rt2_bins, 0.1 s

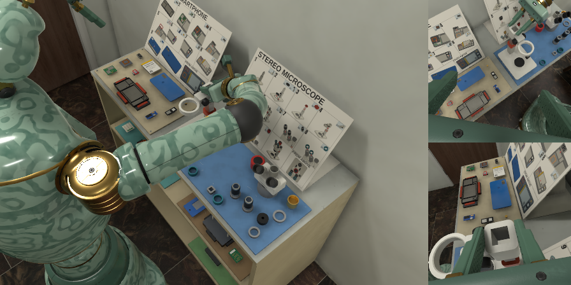R 595 -82 234, 20 79 -58, 97 -24 0, 40. L 454 175 496, 40 -46 -80, -85 -50 -14, 110. Base. Camera -123 -657 1139, 48 37 -80, 61 -79 0

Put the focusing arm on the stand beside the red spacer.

0 128 128 127 128 128 128 186 128 128 128 128 128 128 0 128 128 128
